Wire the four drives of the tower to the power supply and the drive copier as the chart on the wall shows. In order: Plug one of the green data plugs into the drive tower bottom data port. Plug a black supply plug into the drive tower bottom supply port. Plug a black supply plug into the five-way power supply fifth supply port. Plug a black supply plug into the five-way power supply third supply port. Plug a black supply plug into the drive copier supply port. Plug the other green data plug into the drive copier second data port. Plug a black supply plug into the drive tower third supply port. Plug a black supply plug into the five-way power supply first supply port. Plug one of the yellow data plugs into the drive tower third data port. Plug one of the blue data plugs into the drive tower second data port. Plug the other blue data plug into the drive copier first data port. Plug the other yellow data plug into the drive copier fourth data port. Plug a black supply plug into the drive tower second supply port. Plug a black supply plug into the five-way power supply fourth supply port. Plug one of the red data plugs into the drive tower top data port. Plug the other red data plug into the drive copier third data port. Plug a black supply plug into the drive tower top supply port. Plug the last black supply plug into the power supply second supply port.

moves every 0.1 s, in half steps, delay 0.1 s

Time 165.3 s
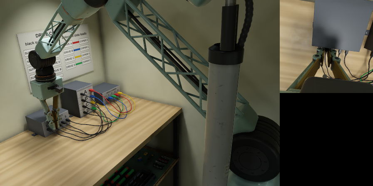C522 R389641502496600503557500582010e476492446

hold
hold
R485500510
hold
hold
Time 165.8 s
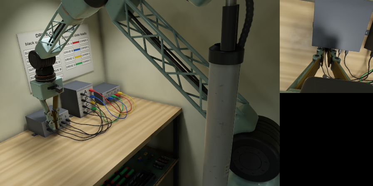C522 R389641502496600503557500582010e476492447

R490500507
R493500504
R498500501
R502500499
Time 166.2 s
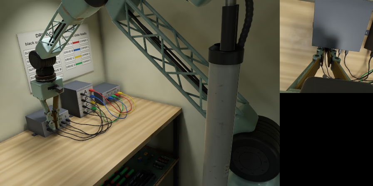C522 R389641502495600504557500582010e476491446

R504500498
hold
hold
R500498500
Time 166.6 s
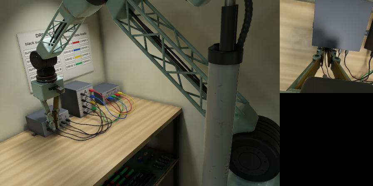C522 R389641501494600505557500582010e477490446

R496496502499500498510
R498484501500500500505
R502468499
R513454491
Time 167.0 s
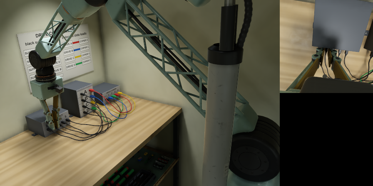C522 R389640502495600504557500582019e477491446

R524446486500500500540
R542434481500500500540
R556422483499500498540
R567420486497500499540
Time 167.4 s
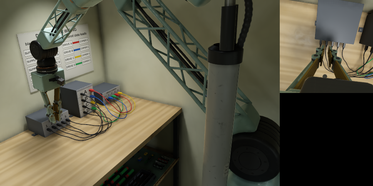C522 R394628499493600505557500582020e485482441

R572424491496500497536
R575424494
R572426495
R569428494
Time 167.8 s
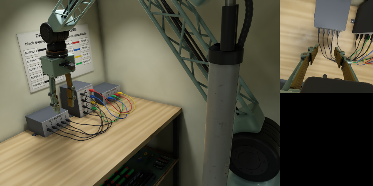C522 R409611496493600505557500582070e500468435

R563434495
R547450496
R532468497
R515488499
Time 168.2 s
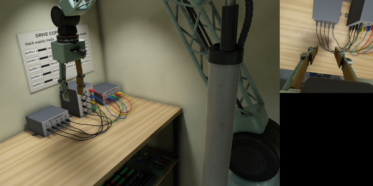C522 R423597495492600504557501582070e514460429

R505496502
hold
hold
hold
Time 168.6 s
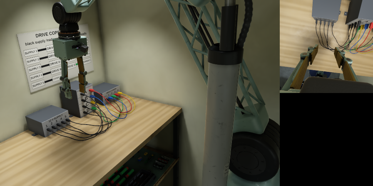C522 R425595495494600504557500582070e515459429

hold
hold
hold
hold
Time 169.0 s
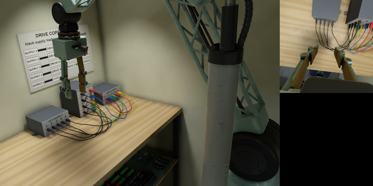C522 R425595495494600504557500582070e515459429

hold
hold
hold
hold
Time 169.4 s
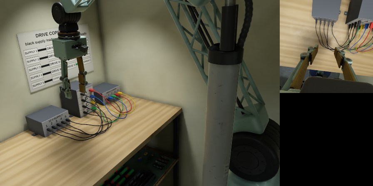C522 R424595495494600504557500582070e515459429

hold
hold
hold
hold
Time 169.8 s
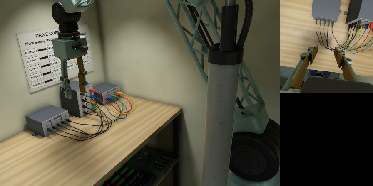C522 R424595495494600504557500582070e515459429

done
